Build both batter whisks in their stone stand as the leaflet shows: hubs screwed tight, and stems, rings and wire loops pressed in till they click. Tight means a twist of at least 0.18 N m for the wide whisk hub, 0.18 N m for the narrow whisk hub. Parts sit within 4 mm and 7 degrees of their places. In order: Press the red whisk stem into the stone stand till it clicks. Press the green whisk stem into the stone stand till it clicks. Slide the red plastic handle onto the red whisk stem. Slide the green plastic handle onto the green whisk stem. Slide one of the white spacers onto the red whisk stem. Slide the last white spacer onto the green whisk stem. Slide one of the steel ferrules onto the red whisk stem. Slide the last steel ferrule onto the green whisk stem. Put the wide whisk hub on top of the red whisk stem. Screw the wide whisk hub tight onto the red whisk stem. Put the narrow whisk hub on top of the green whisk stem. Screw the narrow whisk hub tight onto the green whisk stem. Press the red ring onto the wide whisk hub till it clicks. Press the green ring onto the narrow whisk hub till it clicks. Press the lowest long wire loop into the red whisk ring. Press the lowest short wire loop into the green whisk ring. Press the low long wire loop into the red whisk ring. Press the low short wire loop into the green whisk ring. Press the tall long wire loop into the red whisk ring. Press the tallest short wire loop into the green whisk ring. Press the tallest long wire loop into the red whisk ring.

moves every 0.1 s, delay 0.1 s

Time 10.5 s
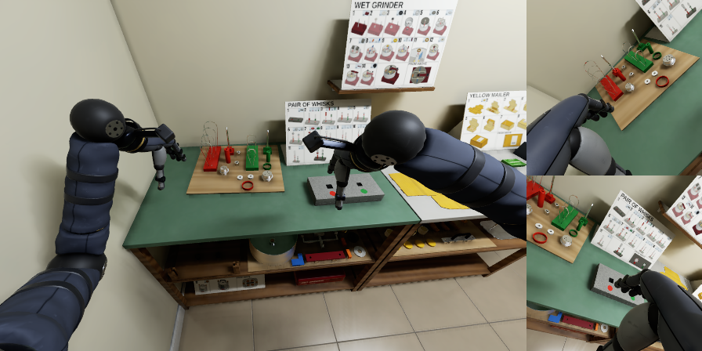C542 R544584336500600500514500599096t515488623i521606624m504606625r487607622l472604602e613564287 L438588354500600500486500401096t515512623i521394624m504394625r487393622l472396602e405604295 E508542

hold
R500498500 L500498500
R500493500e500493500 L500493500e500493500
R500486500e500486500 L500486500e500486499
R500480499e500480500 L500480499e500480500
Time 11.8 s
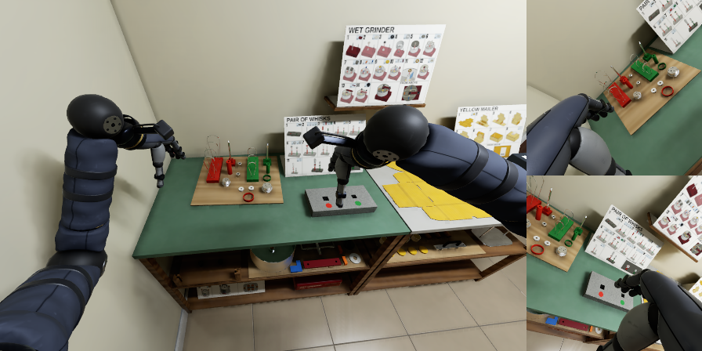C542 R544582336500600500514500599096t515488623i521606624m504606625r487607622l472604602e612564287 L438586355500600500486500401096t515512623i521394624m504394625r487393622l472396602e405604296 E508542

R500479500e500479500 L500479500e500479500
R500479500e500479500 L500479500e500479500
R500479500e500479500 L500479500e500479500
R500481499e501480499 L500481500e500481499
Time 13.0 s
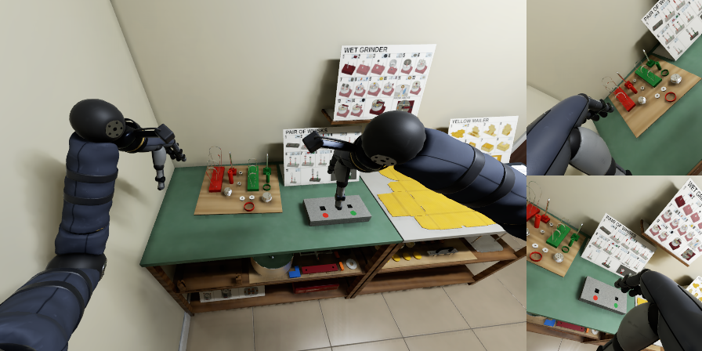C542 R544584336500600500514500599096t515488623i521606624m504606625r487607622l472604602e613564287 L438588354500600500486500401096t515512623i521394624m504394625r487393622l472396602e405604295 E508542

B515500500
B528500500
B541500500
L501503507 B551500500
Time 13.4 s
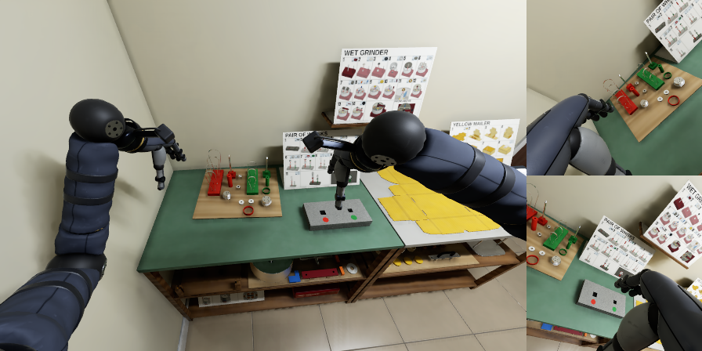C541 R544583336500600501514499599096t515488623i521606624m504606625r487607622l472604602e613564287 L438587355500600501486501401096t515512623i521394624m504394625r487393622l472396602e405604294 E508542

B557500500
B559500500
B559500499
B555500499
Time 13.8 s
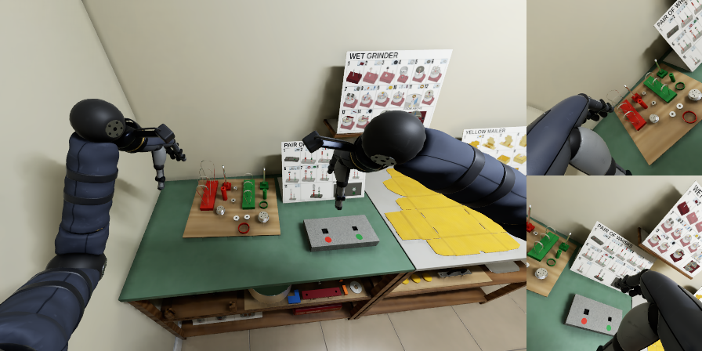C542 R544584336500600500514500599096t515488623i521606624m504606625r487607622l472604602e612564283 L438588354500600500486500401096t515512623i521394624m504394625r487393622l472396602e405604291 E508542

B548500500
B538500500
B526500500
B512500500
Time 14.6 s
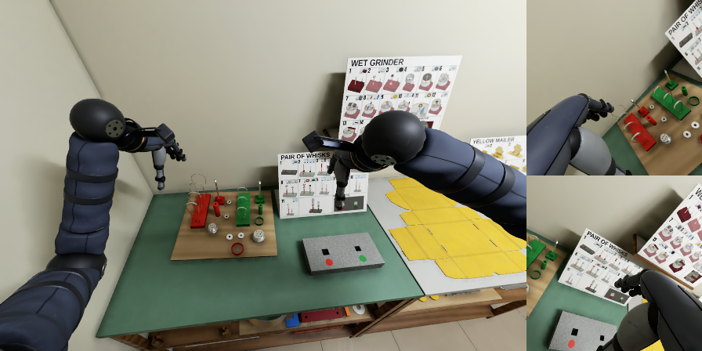C542 R544584336500600500514500599096t515488623i521606624m504606625r487607622l472604602e613564289 L438587355500600500486500401096t515512623i521394624m504394625r487393622l472396602e405604295 E508542

R502501503 B500500469
L502501502 B500500463
L502499499 B500500457
R501499497 B500500451
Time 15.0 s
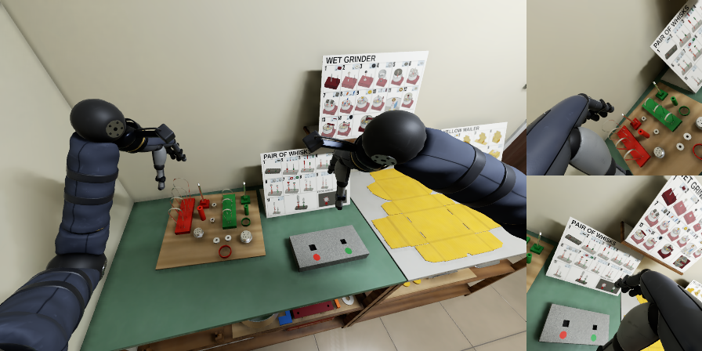C542 R544584336500600500514500599096t515488623i521606624m504606625r487607622l472604602e612564288 L438588354500600500486500401096t515512623i521394624m504394625r487393622l472396602e404604292 E508542

B500500445
B500500440
B500500435
R501500500 L501500500 B500500431
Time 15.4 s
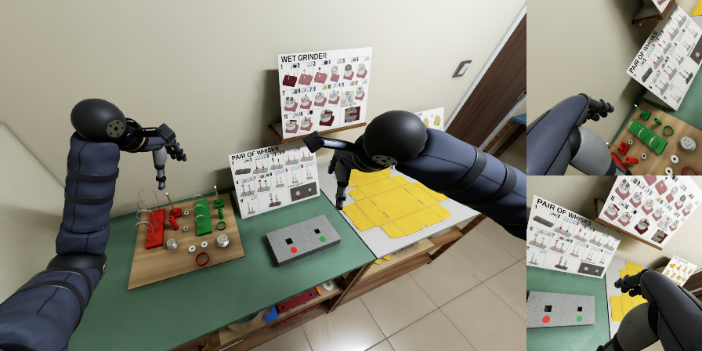C542 R544584336500600500514500599096t515488623i521606624m504606625r487607622l472604602e611564289 L438588355500600500486500401096t515512623i521394624m504394625r487393622l472396602e404604292 E508542

B500500427
L501499499 B500500424
B500500421
B500500419
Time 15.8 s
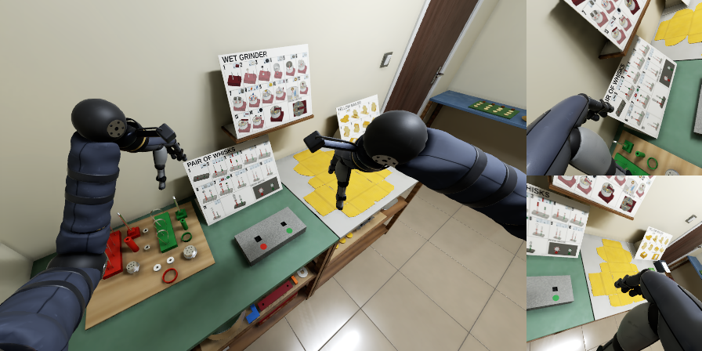C542 R544584336500600500514500599096t515488623i521606624m504606625r487607622l472604602e611564290 L438588355500600500486500401096t515512623i521394624m504394625r487393622l472396602e403604292 E508542

B500500418
B500500417
B500500417
B500500417
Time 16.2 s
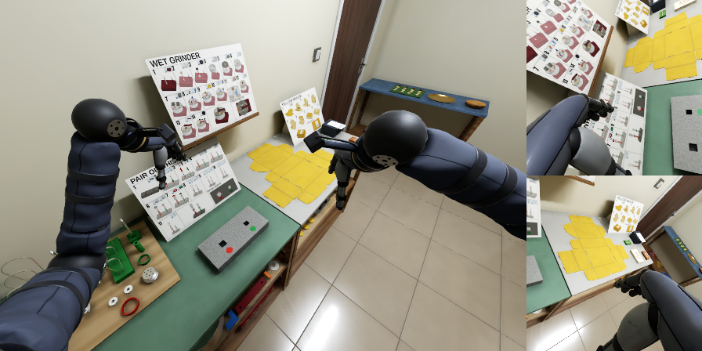C542 R544584336500600500514500599096t515488623i521606624m504606625r487607622l472604602e611564290 L438588355500600500486500401096t515512623i521394624m504394625r487393622l472396602e403604292 E508542

B500500418
B500500419
B500500422
B500500425
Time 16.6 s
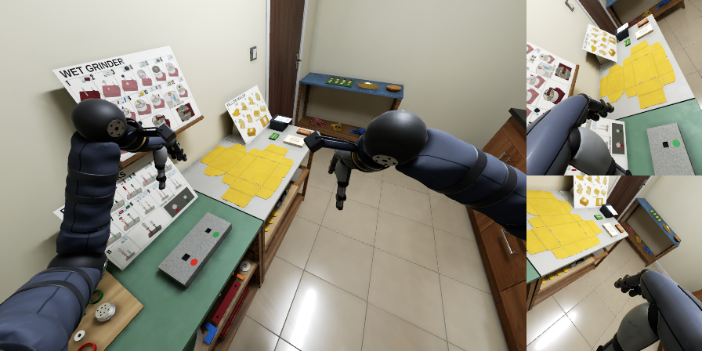C542 R544584336500600500514500599096t515488623i521606624m504606625r487607622l472604602e611564290 L438588355500600500486500401096t515512623i521394624m504394625r487393622l472396602e403604292 E508542

B500500429
B500500432
B500500437
B500500442
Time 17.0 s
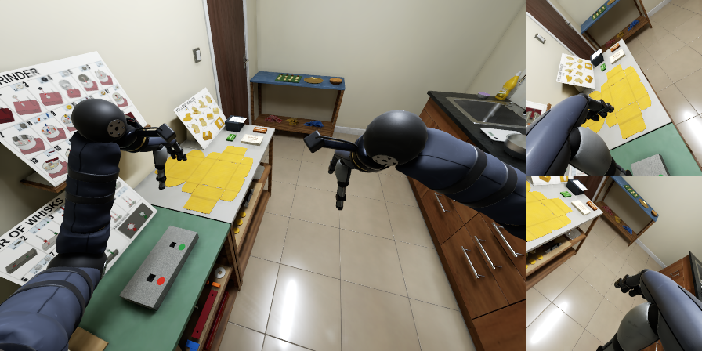C542 R544584336500600500514500599096t515488623i521606624m504606625r487607622l472604602e611564289 L438588355500600500486500401096t515512623i521394624m504394625r487393622l472396602e403604293 E508542

B500500448
L499500499 B500500454
B500500460
B500500466
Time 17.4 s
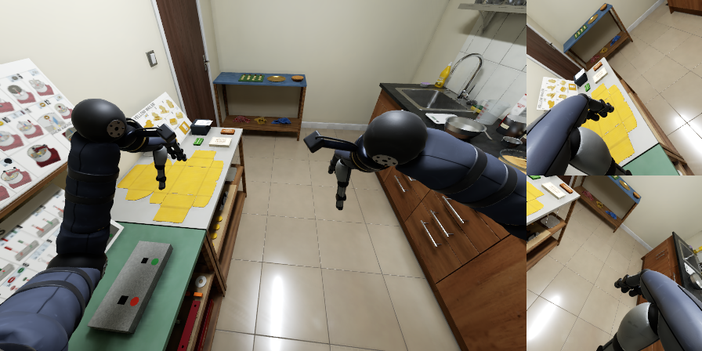C542 R544584336500600500514500599096t515488623i521606624m504606625r487607622l472604602e612564288 L438588355500600500486500401096t515512623i521394624m504394625r487393622l472396602e404604294 E508542

R499500500 L499500500 B500500473
B500500480
R498500500 B500500487
L498500499
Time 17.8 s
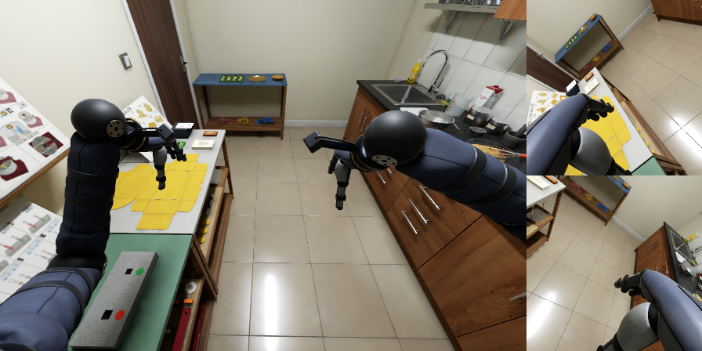C542 R544584336500600500514500599096t515488623i521606624m504606625r487607622l472604602e612564287 L438588355500600500486500401096t515512623i521394624m504394625r487393622l472396602e405604294 E508542

B497500506
B491499523
R498499499 B485499541
L496499496 B480499554
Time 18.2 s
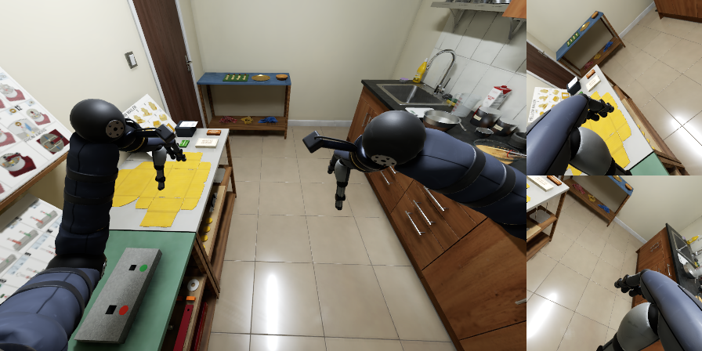C542 R544584336500600500514500599096t515488623i521606624m504606625r487607622l472604602e613564285 L438588354500600500486500401096t515512623i521394624m504394625r487393622l472396602e406604296 E508542

B476498561
R498499498 L498499498 B475498563
B478499556
B482499544
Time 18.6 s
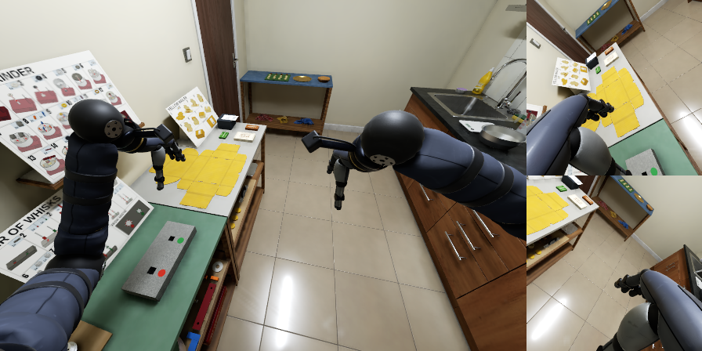C542 R544584336500600500514500599096t515488623i521606624m504606625r487607622l472604602e615564286 L438588354500600500486500401096t515512623i521394624m504394625r487393622l472396602e408604298 E508542

R504501502 L504500502 B488499530
B495499513
R503501502 L503501503
hold
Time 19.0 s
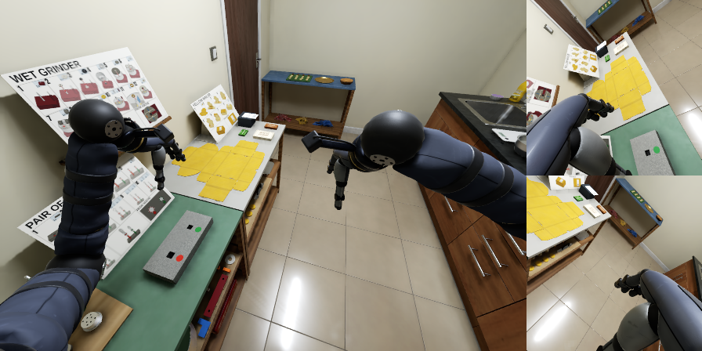C542 R544584336500600500514500599096t515488623i521606624m504606625r487607622l472604602e613564288 L438587355500600500486500401096t515512623i521394624m504394625r487393622l472396602e405604295 E508542

L501500501
hold
hold
B500500500 E508500
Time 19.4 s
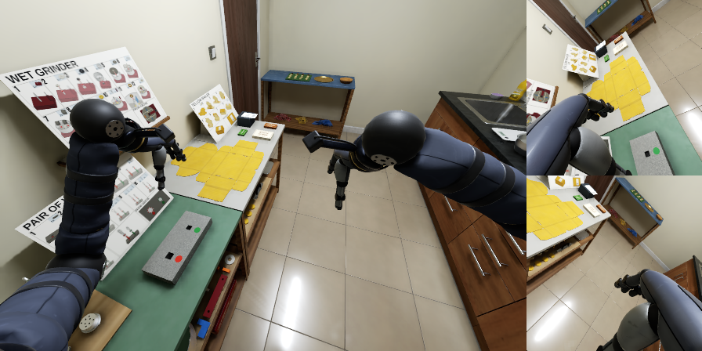C542 R544584336500600500514500599096t515488623i521606624m504606625r487607622l472604602e613564287 L438588355500600500486500401096t515512623i521394624m504394625r487393622l472396602e405604295 E508542

E530500
E562500
E595500
E621500
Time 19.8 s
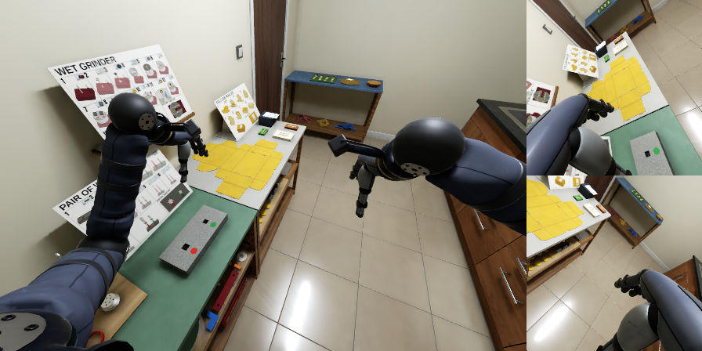C542 R560584328500600500529500596096t515488623i521606624m504606625r487607622l472604602e620564268 L458588363500600500471500404096t515512623i521394624m504394625r487393622l472396602e416604309 E517542

E633500
L500500500 E630500
E611500
E580500
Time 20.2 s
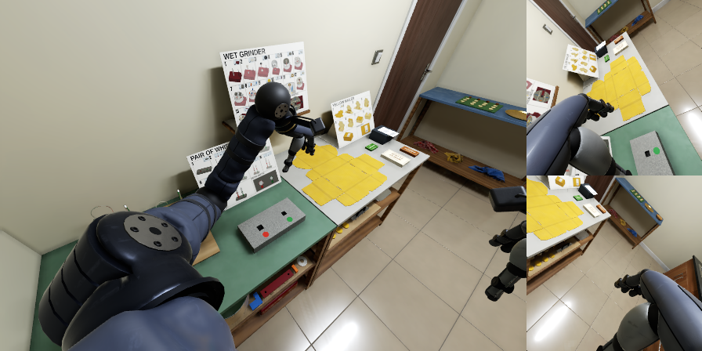C542 R603584281500600500575500566096t515488623i521606624m504606625r487607622l472604602e623564199 L535588365500600500425500434096t515512623i521394624m504394625r487393622l472396602e471604341 E549542

hold
hold
hold
hold
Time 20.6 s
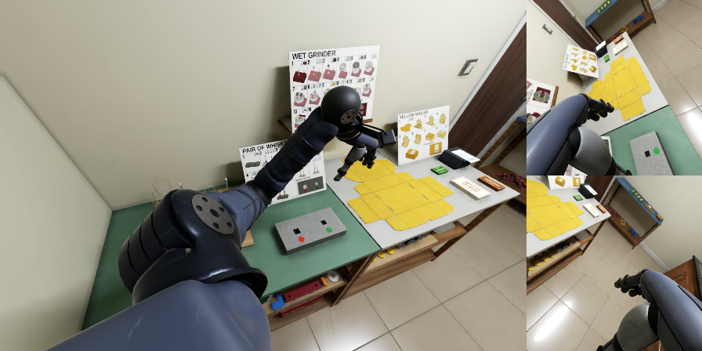C542 R612584259500600500587500548096t515488623i521606624m504606625r487607622l472604602e614564174 L563588355500600500413500451096t515512623i521394624m504394625r487393622l472396602e495604345 E561542

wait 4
Li501500500r500505501
Lm501500500r500528499l501515506
Li502500500m502500500r501560478l505546502
Lr502559452l507563478
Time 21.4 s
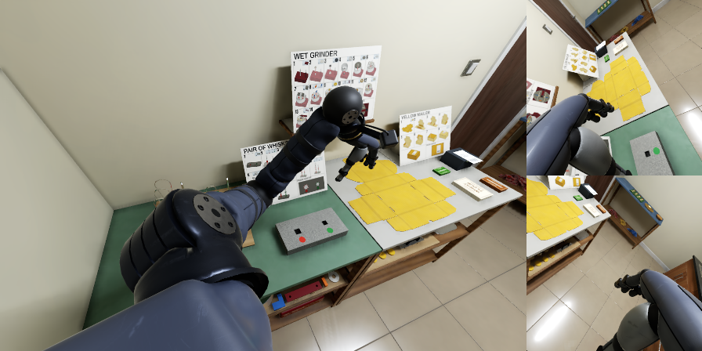C542 R612584258500600500588500548096t515488623i521606624m504606625r487607622l472604602e614564174 L563588355500600500412500452096t515512623i522395624m504394625r487402623l472399604e496604345 E561542

Lr504535447l506548454
Ll504520457
Lr500500488l500501478
Lr500500497l501500496
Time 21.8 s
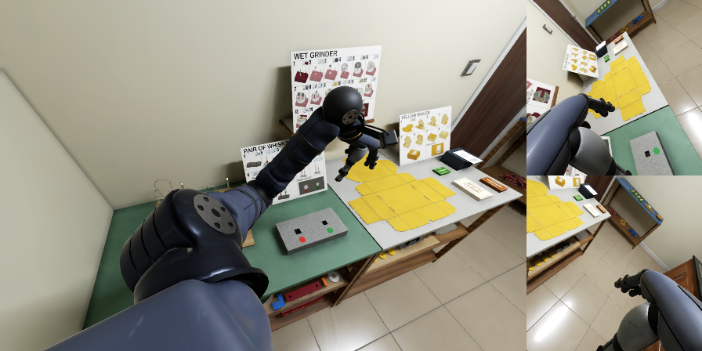C542 R612584258500600500588500548096t515488623i521606624m504606625r487607622l472604602e614564174 L563588355500600500413500452096t515512623i523394624m506394625r490460569l479463567e496604345 E561542

R498503504501498500500 L495498501t500494501i501510501m500507500l500499497e494498503
R493512516503492501500 L485495505500499500500t500488501i501515501m500512500e480491511
R489519525505487502500 L472495511500497500500t500488501i500514500m500512500e461486517
R488521529506485501500 L459501516500496500500t500487500i500511500m500512500e440485516
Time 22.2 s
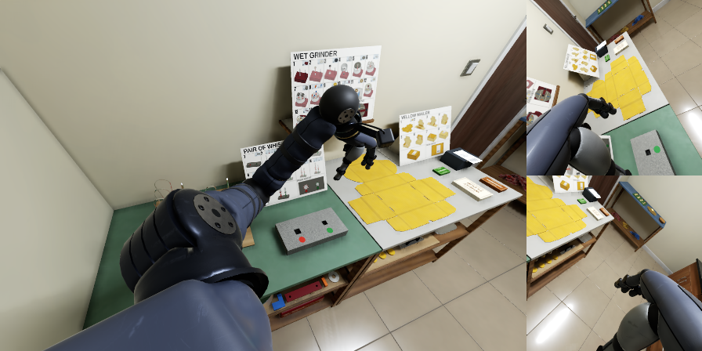C542 R610586262499600502585500553096t515488623i521606624m504606625r487607622l472604602e613566175 L560587356500600500413500451089t515506624i524404626m506400625r490460566l478461560e491602347 E561542

R487521529507485501500 L451507518499496500500t500488500i500512500m500512500e425484510
R487522529507485502500 L449511518499496500500t500487500i500513500m500512500e422485501
R488522528507486502500 L450512517500495500500t500487500i500512500m500512500e433494489
R489521528507486502500 L452513516500495500500t500489500i500512500m500512500e449506479
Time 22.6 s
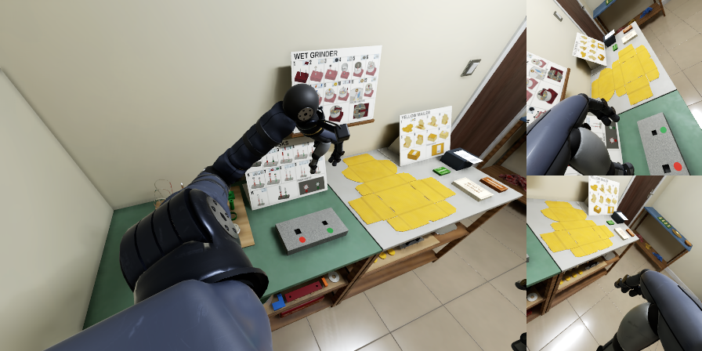C542 R605596274495599510571496571096t515488623i521606624m504606625r487607622l472604602e612573177 L541589363500600500416500446058t515491624i524420625m506415625r490460566l478461559e462595351 E561542

R489522528506485502500 L452515517500495501500t500490500i500511500m500512500e461515473
R489523529506485501500 L452516518500494501500t500491500i500505500m500512500e466517471
R489522529507485501500 L450517518500493501500t500491500i500504500m500505500e474519469
R489522529507486502500 L449517518500493501500t500497500m500504500
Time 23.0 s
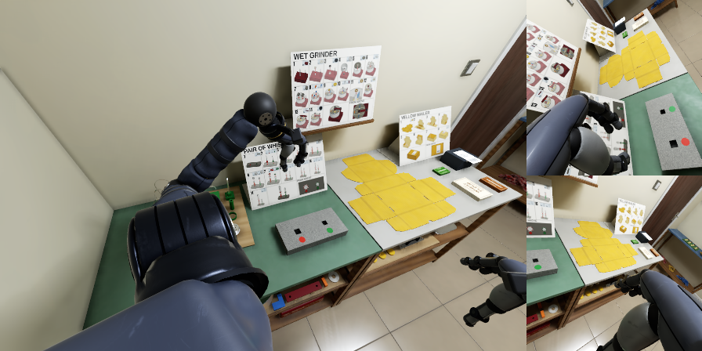C542 R600605288489598517554491584096t515488623i521606624m504606625r487607622l472604602e610581182 L520595370501600500421501439032t515478624i524433625m506430625r490460566l478461559e443600340 E561542

R488522529507486502500 L450517518500494501500t500496500
R489522529507485502500 L451517518499494501500t500495499i499503499m500505499r500500499
R490522529507485502500 L451517518499493501500t500499500i500501500m500501500r500499500
R489522529507486502500 L451517518500493501500t500499500
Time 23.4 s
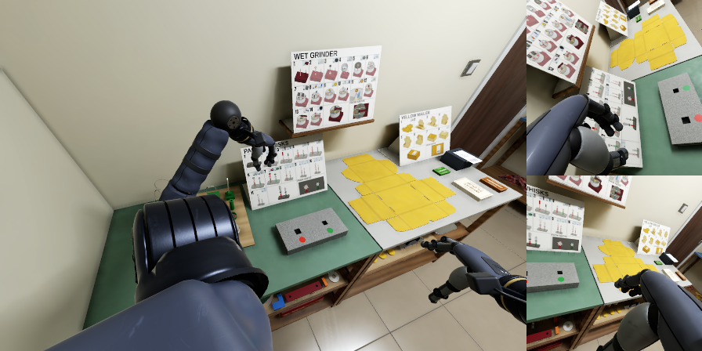C542 R595615301482595524534483593096t515488623i521606624m504606625r487607622l472604602e608587188 L498602378501600500427501432022t515472624i524435625m506435625r490460566l478461559e436609327 E561542

R490518524506488501500 L451517518500493501500t500501500
R495509513 L450517517500493501500i500499500
L451516517500493500500
R500500499 L451515516500493500500
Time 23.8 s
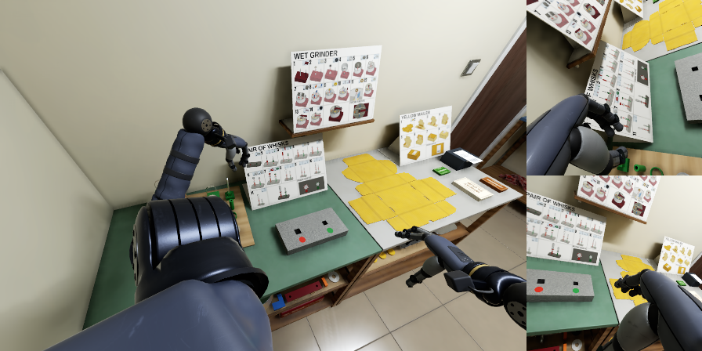C542 R591622310476593527519477596096t515488623i521606624m504606625r487607622l472604602e605590194 L476609386500600500434500425021t515471624i524435625m506435625r490459566l478461559e432613317 E561542

L452515517500493501500
L452516518500494501500
L451516518500494501500
L451516517501494501500
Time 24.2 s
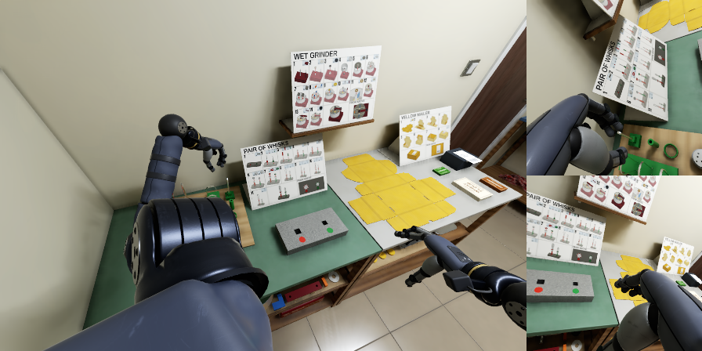C542 R590622311476593528519477595096t515488623i521606624m504606625r487607622l472604602e605591195 L455616394501600499442500418022t515472624i524434625m506435625r490459566l478461559e429613313 E561542

L452516517501494500500
L452517517500494500500
L453519517500494501500
L454522517501495501500
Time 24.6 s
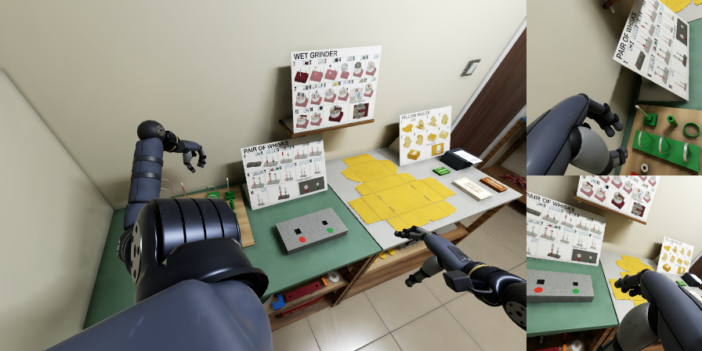C542 R591622311476593528519477595096t515488623i521606624m504606625r487607622l472604602e605591195 L433623402501600500450500414022t515472624i524434625m506435625r490459566l478461559e426610313 E561542

L456525517501495501500
L460530515500495501500
L468534511500496501500
L481534507
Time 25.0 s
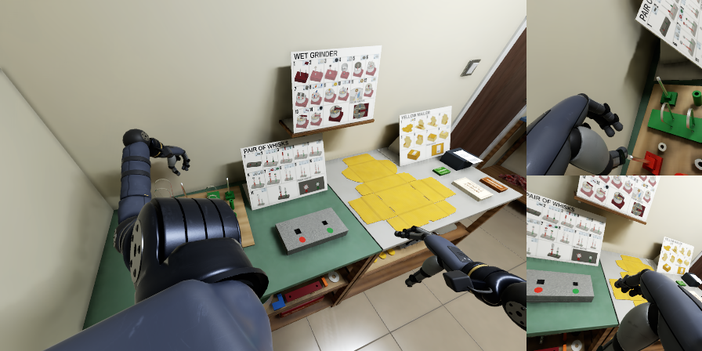C542 R591622311476593528519477595096t515488623i521606624m504606625r487607622l472604602e605591194 L414634409501600499457500410022t515472624i524434625m506435625r490459566l478461559e424606317 E561542

L493527503501498501500
L500514501
L501504500
hold
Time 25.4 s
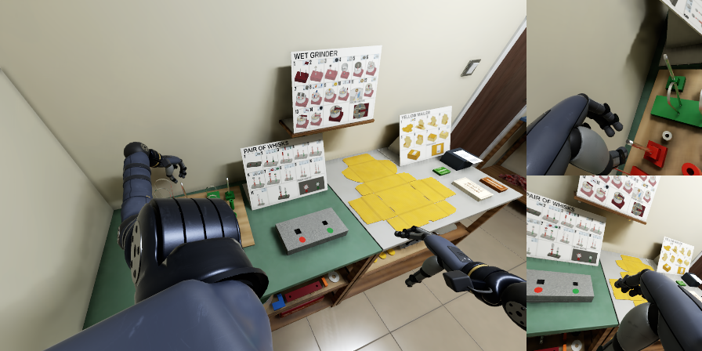C542 R591622310476593527519477595096t515488623i521606624m504606625r487607622l472604602e605591194 L408646410500600500459500409022t515472624i524434625m506435625r490459566l478461559e426607318 E561542

hold
R500500500 L503512499
L506526498
L504537498
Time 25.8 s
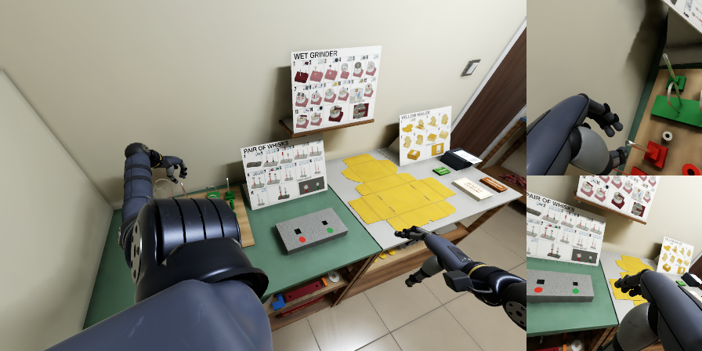C542 R591622311476593528519477595096t515488623i521606624m504606625r487607622l472604602e605591195 L409648411500600500459500409022t515472624i524434625m506435625r490459566l478461559e426608318 E561542

L502540499
L501536499
L500528500
L500520500
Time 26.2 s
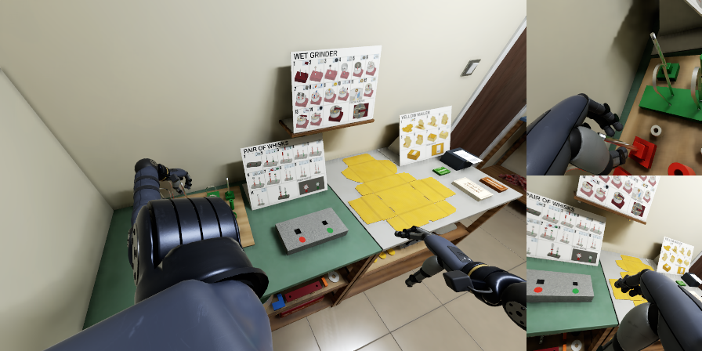C542 R591622311476593528519477595096t515488623i521606624m504606625r487607622l472604602e605591194 L410664410500600500459500409022t515472624i524434625m506435625r490459566l478461559e430611318 E561542

L500514500
L500507500
hold
hold
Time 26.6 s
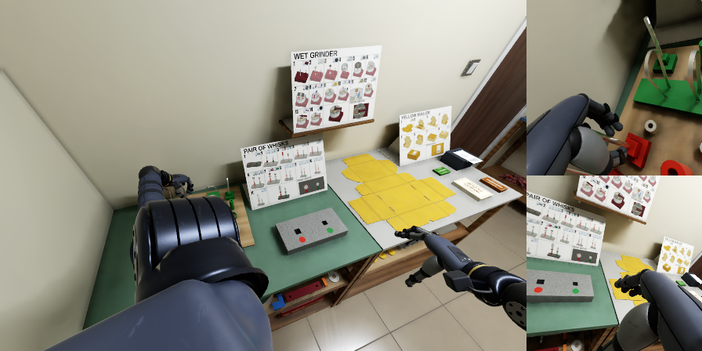C542 R591622311476593528519477595096t515488623i521606624m504606625r487607622l472604602e605591194 L410671410500600500459500409022t515472624i524434625m506435625r490459566l478461559e432611319 E561542

L500500499
hold
Lt500496500i500505500m500505500
hold
Li500505500m500505500
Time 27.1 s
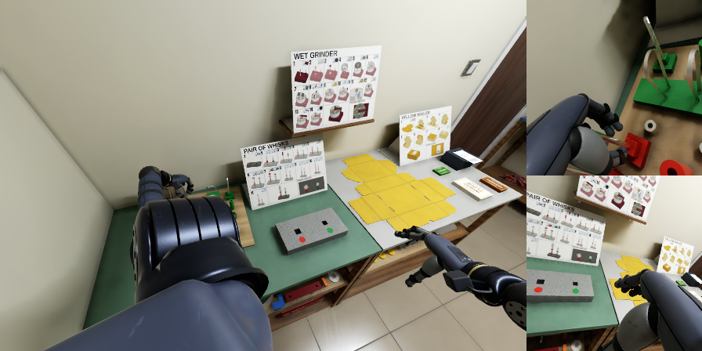C542 R591622311476593528519477595096t515488623i521606624m504606625r487607622l472604602e605591194 L410671410500600500459500409021t515471624i524435625m506436626r490459566l478461559e432611319 E561542

Lt500497500i500505500m500505500
Lt500497500i500505500m501505500
Lt500497500i500505500m500505500
Lt500496501i500505500m500506500
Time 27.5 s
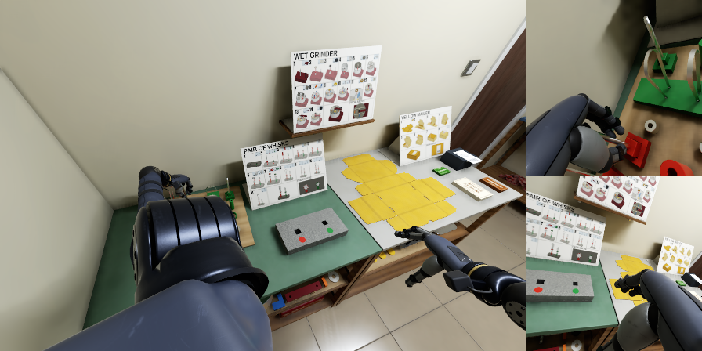C542 R591622311476593528519477595096t515488623i521606624m504606625r487607622l472604602e605591194 L410671410500600500459500409009t515467624i524442626m506443626r490459566l478461559e432611319 E561542

Lt500496500i500505500m500506500
Lt500495500i500505500
Lt500496498i499502499m500502498r500500499
Lt500494498r500500497l501500498
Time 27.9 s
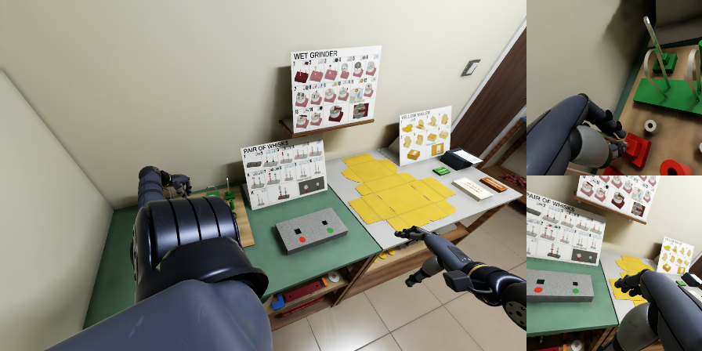C542 R591622311476593528519477595096t515488623i521606624m504606625r487607622l472604602e605591194 L410671410500600500459500409002t515464625i524448626m506447627r490459566l478461559e432611319 E561542

Lm499502498
L500494500t500493498i500503499m500506498r500500497l501500497
L500483500r500500497
L501470500500502500500
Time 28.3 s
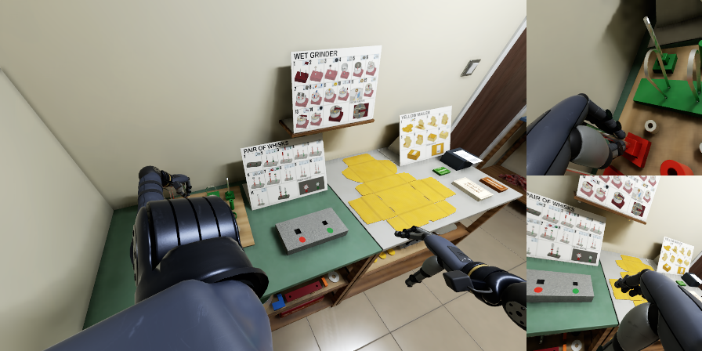C542 R591622310476593527519477595096t515488623i521606624m504606625r487607622l472604602e605591194 L410670410500600500459500409000t516462624i523448625m506447626r490459563l479461557e431611319 E561542

L503459498500505500500r500500497l500499498
L509453496500508499500
L518453493500510499500
L528459491500512500500r500499499l500499499
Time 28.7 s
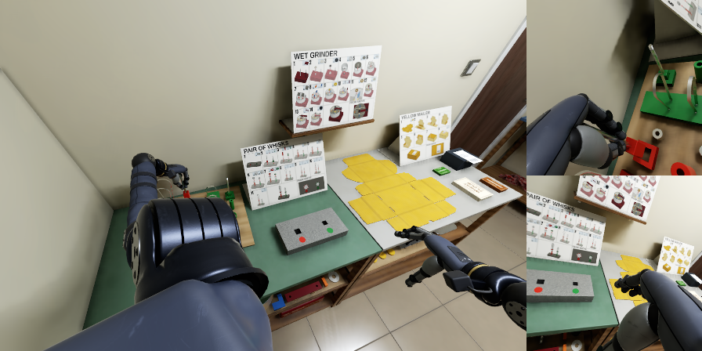C542 R591622311476593527519477595096t515488623i521606624m504606625r487607622l472604602e605591194 L412654409500600500453500412000t516462624i524450625m507447626r490459560l479460555e428609316 E561542

L536467488499513500500
L543475485499514499500
L546482484500515499500
L549488483500515499500
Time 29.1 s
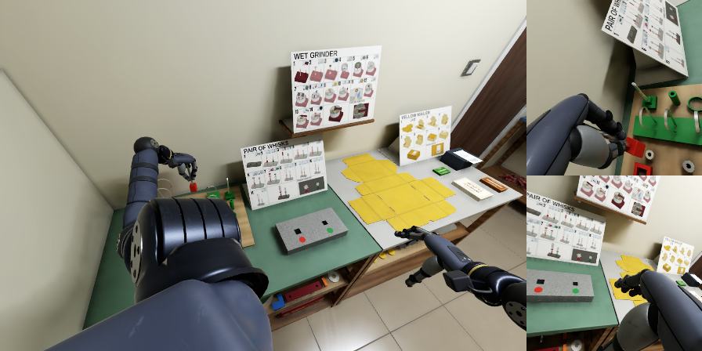C542 R591622311476593527519477595096t515488623i521606624m504606625r487607622l472604602e605591194 L427638404500600500437500422000t516463624i524450625m507447626r490459559l478459554e426610313 E561542

L550492483499516500500
L551495483499517499500
L551498483500517499500t499494498i500501500m499506497e511509500
L552499483500517499500
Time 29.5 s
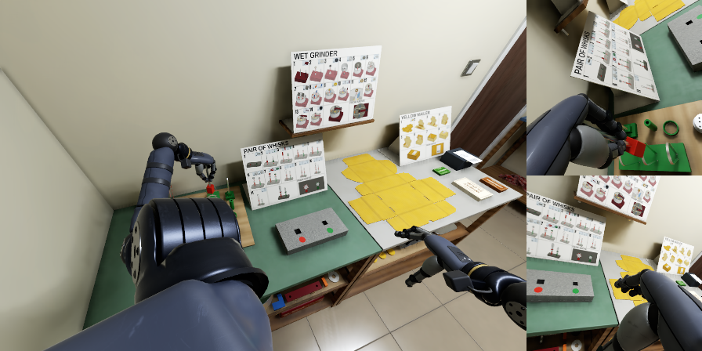C542 R591622311476593527519477595096t515488623i521606624m504606625r487607622l472604602e605591195 L448634397499600500420500439000t516463624i524450625m507447626r490459559l478459554e428613311 E561542

L552498483500517499500
L551498483499518499500
L551498483499518499500
L550498483500517499500
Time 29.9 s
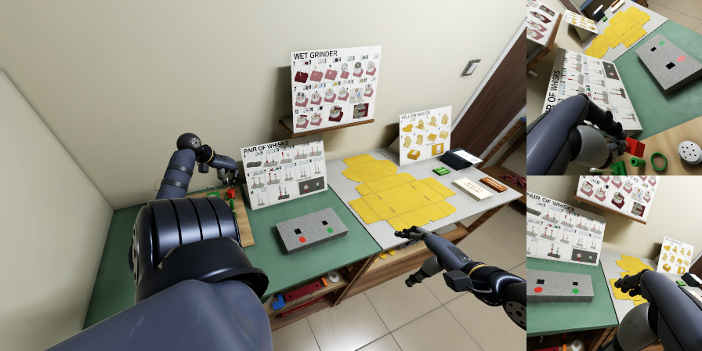C542 R591622311476593527519477595096t515488623i521606624m504606625r487607622l472604602e605591195 L471634389500600500407500462000t516463624i524450625m507448626r490459559l478459554e433616313 E561542

L550498483500517499500
L551498483500517500500
L551499483500517500500
L550500483500516499500
